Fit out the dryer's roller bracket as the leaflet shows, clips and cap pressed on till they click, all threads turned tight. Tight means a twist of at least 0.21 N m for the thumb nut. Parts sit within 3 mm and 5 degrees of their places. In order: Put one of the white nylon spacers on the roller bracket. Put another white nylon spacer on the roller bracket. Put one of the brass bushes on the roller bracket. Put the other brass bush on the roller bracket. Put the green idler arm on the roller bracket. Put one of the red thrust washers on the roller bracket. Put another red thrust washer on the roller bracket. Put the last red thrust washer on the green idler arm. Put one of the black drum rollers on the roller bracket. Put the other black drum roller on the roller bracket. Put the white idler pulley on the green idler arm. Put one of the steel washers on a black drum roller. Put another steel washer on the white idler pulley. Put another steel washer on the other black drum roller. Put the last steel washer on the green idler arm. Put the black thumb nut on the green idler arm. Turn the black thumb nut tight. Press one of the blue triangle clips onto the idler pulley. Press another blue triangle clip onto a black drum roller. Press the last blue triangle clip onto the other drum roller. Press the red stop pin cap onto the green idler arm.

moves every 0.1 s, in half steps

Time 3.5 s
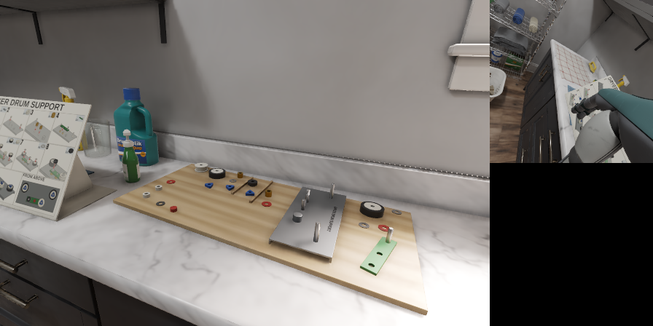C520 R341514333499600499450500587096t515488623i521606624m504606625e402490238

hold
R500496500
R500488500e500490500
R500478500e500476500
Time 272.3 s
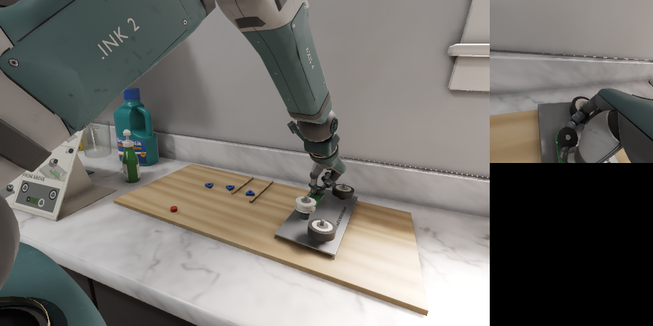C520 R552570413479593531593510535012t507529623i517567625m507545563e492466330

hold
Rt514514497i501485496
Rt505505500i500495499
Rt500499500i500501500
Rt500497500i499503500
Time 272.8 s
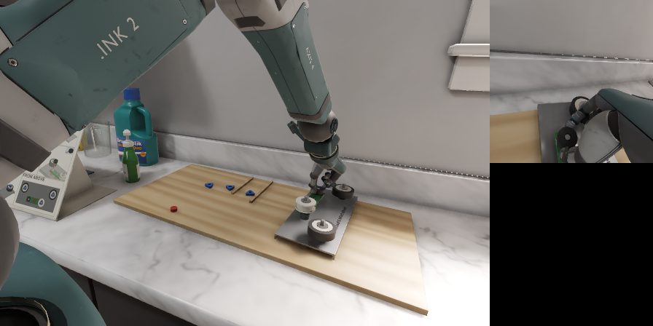C520 R552570413479593531593510535013t506529623i517569626m507545563e492466330

Rt500495500i499505500
Rt505490501i499507500m500499505
Rt506492501i499505499m500499506
Rt506495501i499501500m500500506
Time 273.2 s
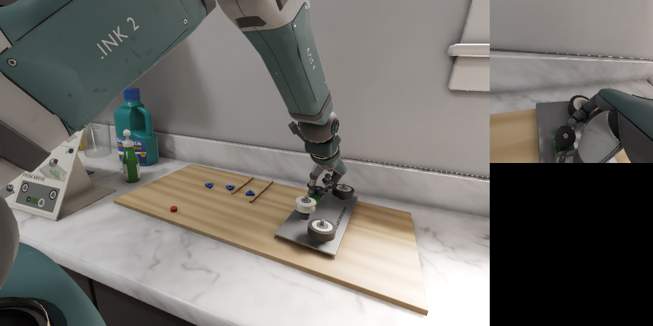C520 R553570412479593531593510534025t511520624i516576626m507544567e492466330

Ri499499500m500500506
Rt502499500m500500505
Rt502500500m500499504
R501498502496492498500
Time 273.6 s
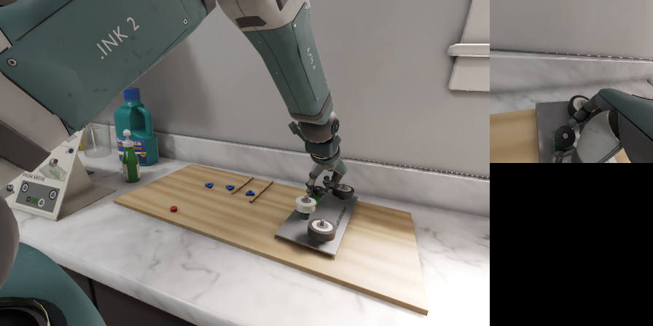C520 R553570412479593531593510534026t514518624i515575626m507544573e492466330

R501498504488484494500
R499498506479468489500
R498498507472452484500
R497498510467438478500
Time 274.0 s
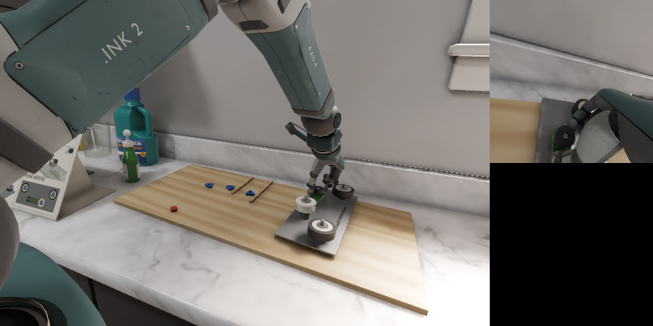C520 R553570412481597512584509553026t515518624i515575626m507543574e493468332

R495500509465426472500
R491500507469418463500
R489498506474414457500
R488500501479416450500
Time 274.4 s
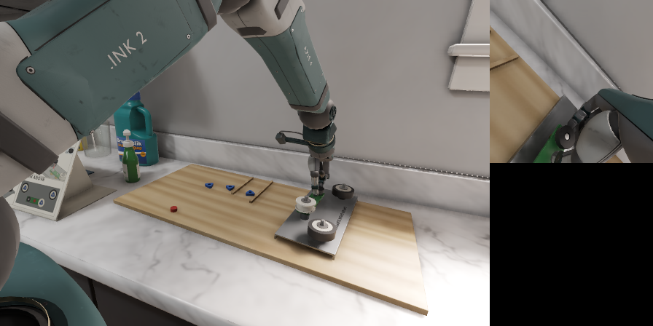C520 R552570413505599487549509587026t515518624i515575626m507543574e492469334

R487502500485422448500
R488504497490434449500
R489504496496448452500
R493502498499464463500
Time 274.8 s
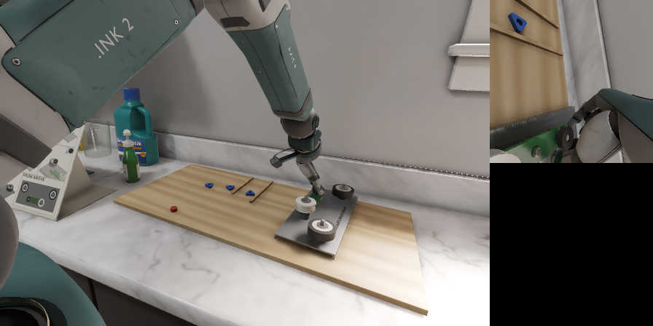C520 R552570413552585493497510599026t515518624i515575626m507543574e488465333

R496502498500478474500t500505500i500494500
R499502498
R502500499500498497500i500494500
R502500499t500504500i500494500
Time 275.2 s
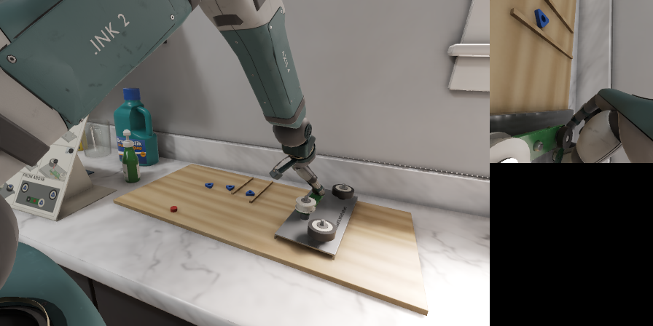C520 R551570413562579499489510599019t515522624i515570626m507543574e487464333

Rt500504500i500493500
Rt500504500i500499499
Rt500504500
Rt500502499i501492498
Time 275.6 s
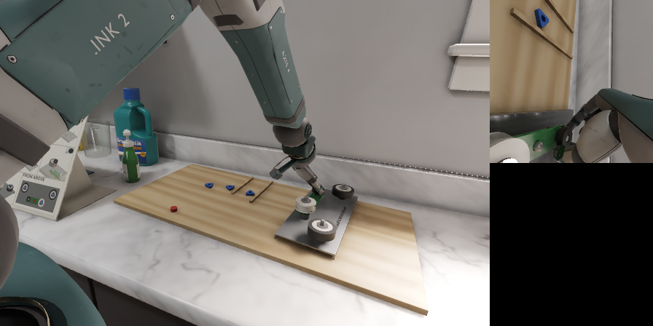C520 R551570413562579499489510599015t515526624i515569626m507543574e487464333

Rt501509498i502483497m500500498
Rt501516495i503476493m500500497
Rt502519494i504475492m500500497
R502500499499508508500t502520494i504477492m500500497
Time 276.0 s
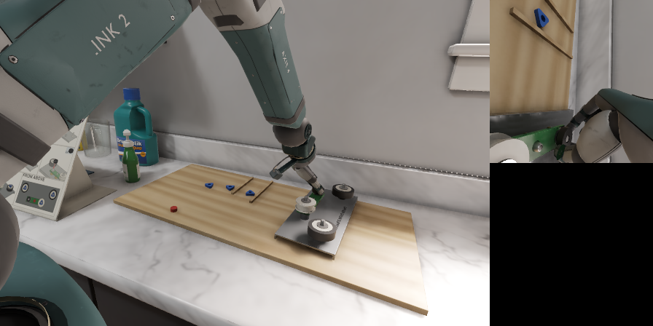C520 R551570413562579499489510599012t515527624i515566626m507543571e487464333

R503498500500516520500m500500497
R506496501500532533500m500500497
R510496500502546544500m500500497
R513496500505560552500
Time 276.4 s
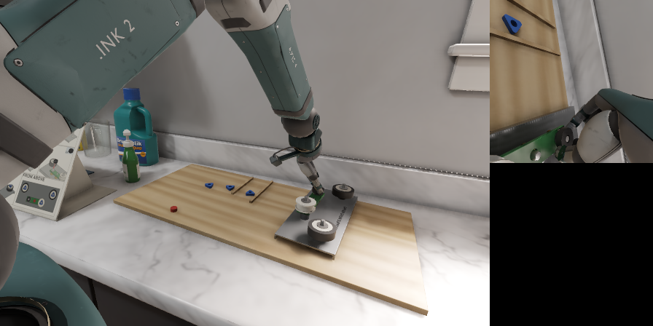C520 R552570413541591488508509599013t513527624i516565626m507543567e489466333

R513496497511572553500t505520494m500500497
R515498493517578548500
R515498490521578542500t512521494i502479493m500501498
R515498486523572536500t516521494m500501498
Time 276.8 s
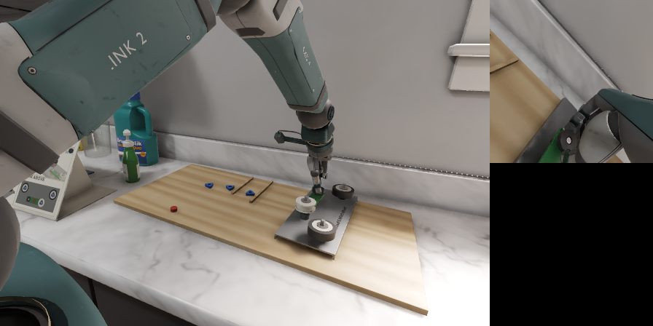C520 R552570414504599488550509586012t504526623i517564625m507543565e492469334

R513500485522562528500t519521494
R515500483518546519500
R515500483511530511500
R514500482505516506500t501514496m500501500
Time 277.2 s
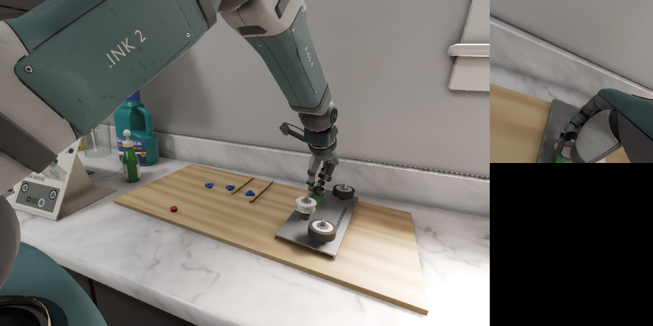C520 R551570415484598506578510561005t520533622i516561625m507544563e492469333

Rt499513496
R509500485t495509497
R505498486500502500500
R503498490t495507498i503483494
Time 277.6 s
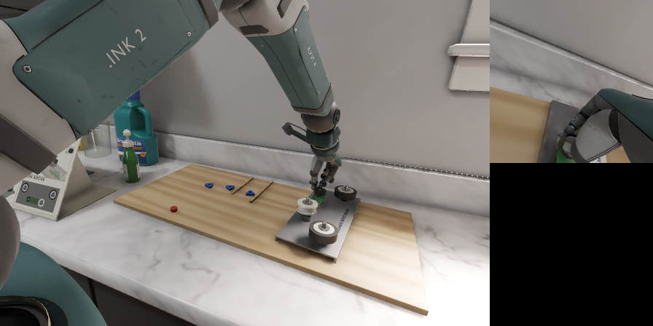C520 R552570414483598507580510559000t522541620i516557624m507545563e493468333

Rt495508498
Rt496509497i503484494
Rt496510497i502485494
Ri502486494
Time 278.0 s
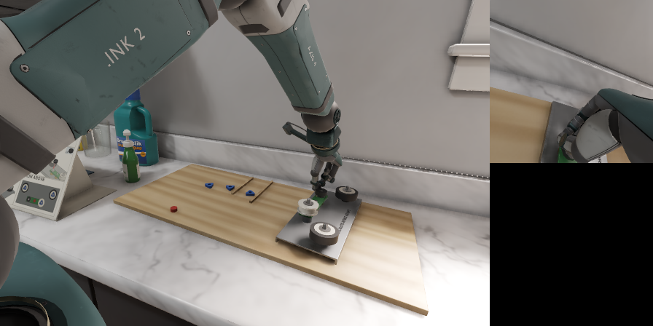C520 R552570413483598507580510559000t521542621i517551623m507545563e493468332

Rt497509497i503486494
Rt497509497
R502500496i501487494
Rt496510496
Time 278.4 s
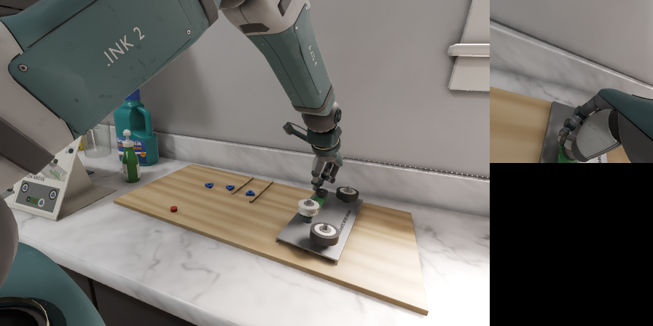C520 R553570413483598507580510559000t521543621i522549623m507545563e493468332

Rt494497503i495503502m499498511
Ri497508502
Rt495498503
Rt496501501
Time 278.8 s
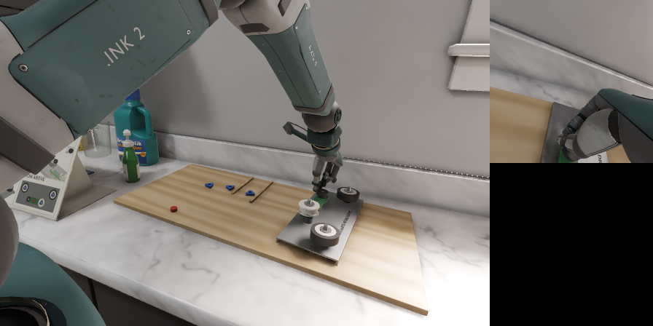C520 R553570413483598507580510559000t519542624i517554625m506543573e493468332

Rt497503499i500494499
Rt498511495i502486495m500500497
Rt499518491i503479491
R498502504t499515493i503484493
